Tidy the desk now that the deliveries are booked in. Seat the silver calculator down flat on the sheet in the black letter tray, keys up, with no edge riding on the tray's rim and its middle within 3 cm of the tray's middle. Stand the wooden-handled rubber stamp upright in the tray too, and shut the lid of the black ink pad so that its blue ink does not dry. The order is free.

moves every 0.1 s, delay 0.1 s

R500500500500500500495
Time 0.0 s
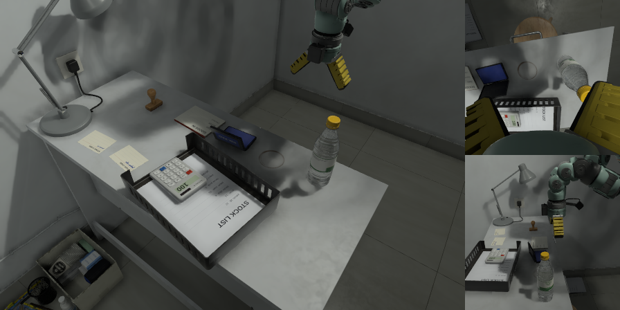C545 R553605423500600499579500439087e582560451

R493501501
R481502501500499500485
R468504500
R458505500500499500476
R451505501500498500500
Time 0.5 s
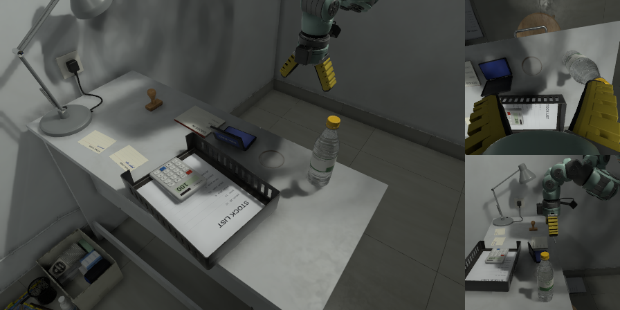C545 R543607423500600499580500440077e577561448

R448505501500498500478
R447505500500498500500
R447506500500498500484
R446505501499498500500
R447505500499498500484
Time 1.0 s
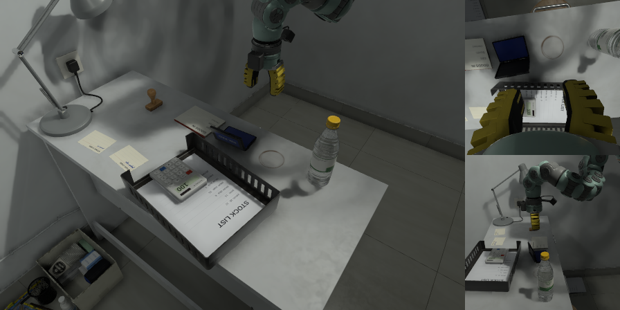C545 R516610424500600501582500443045e555564439

R449505500
R453505500499499501489
R461504500499498501500
R470503500
R482501499
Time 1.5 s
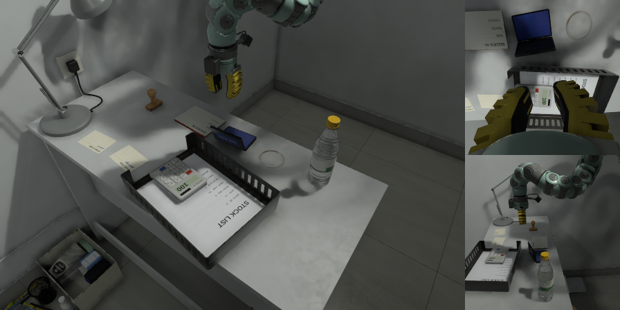C545 R491613425500600501584500445030e531567438

R493500499499500500500
R499500499
hold
hold
R500502500
R500507500e501504500
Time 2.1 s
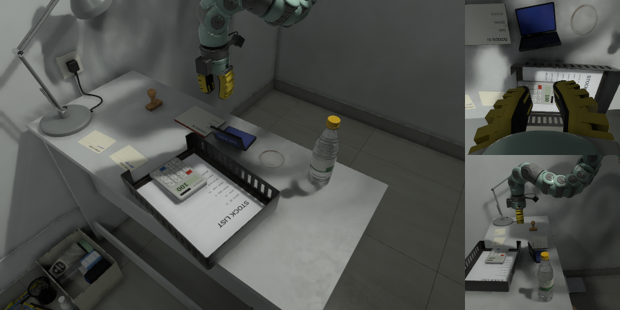C545 R488613425500600500584500445030e526567438

R500513500e501511499
R501519500e501519499
R500525500e500524500
R500530500e500527502
R500525500e500524501
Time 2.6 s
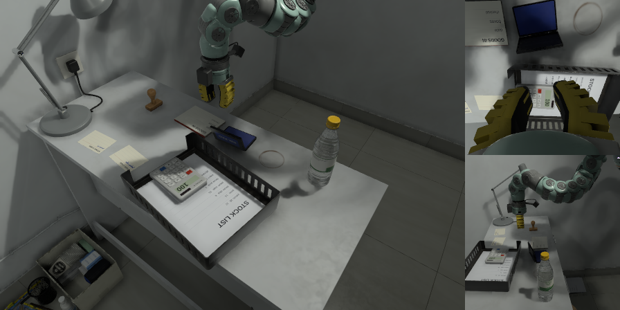C545 R488621425500600500584500445030e526574438

R500520500e501520500
R500518500e501518499
R500522500e501521500
R500522500e500522500
R500521500e500521500
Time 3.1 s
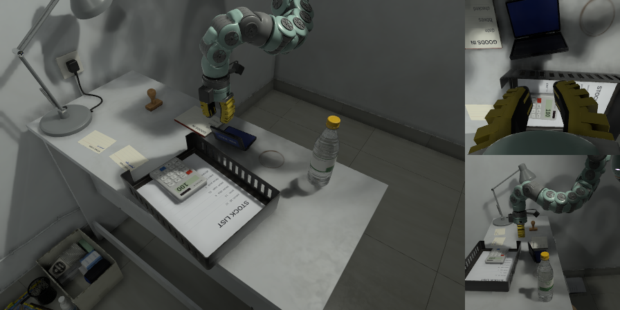C545 R488633425500600500584500445030e526586439

R500521500e500521500
R500521500e500521500
R500520500e500521500
R500519500e500520500
R500517500e500518499
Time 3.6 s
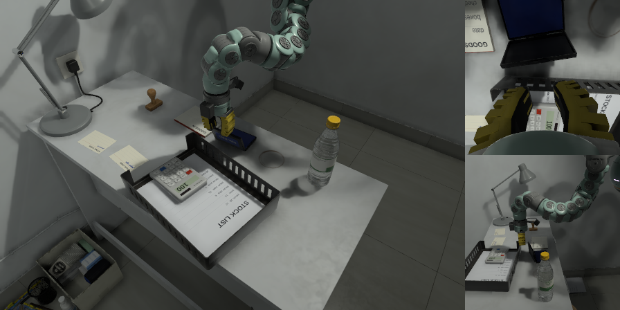C545 R488646425500600500584500445030e526599439

R500512500e500514498
Re499507499
hold
hold
hold
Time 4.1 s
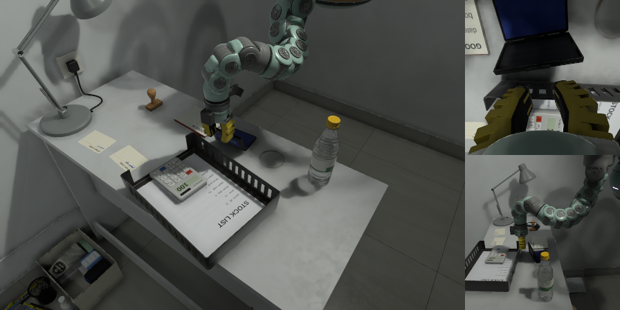C545 R488649425500600500584500445030e526603438

hold
hold
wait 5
R501510502
R503518505500501500500
R508515514
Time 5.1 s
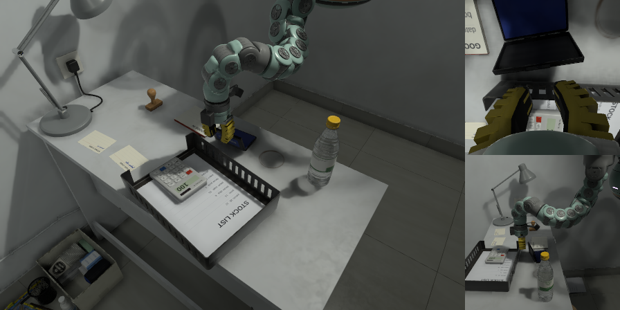C545 R488651425500600500584500445030e526604439

R512505521
R515501524
R516500525
R516503524501500500500
R515507523
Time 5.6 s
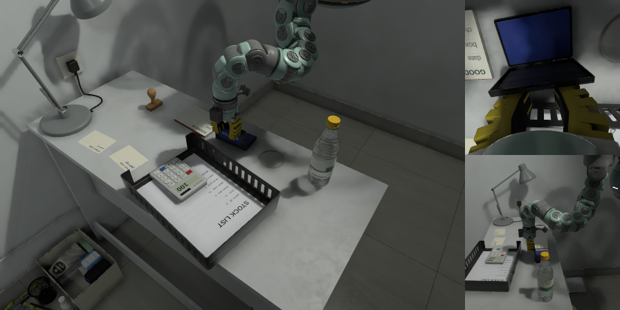C545 R494654435500600499583499444030e535607442

R514512521
R512516519501500500500
R510519515
R506518510
R504516506
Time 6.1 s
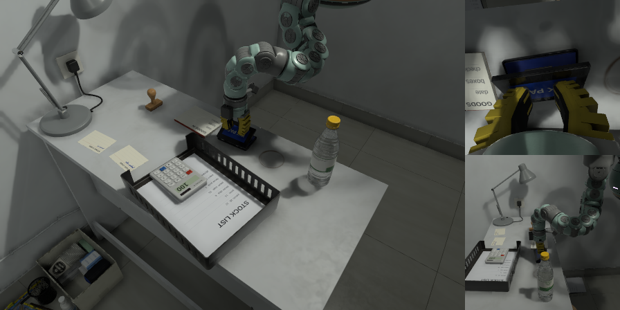C545 R501661445500600500583500445030e542612447

R503512503
R501506501
hold
hold
R501490500e500493496
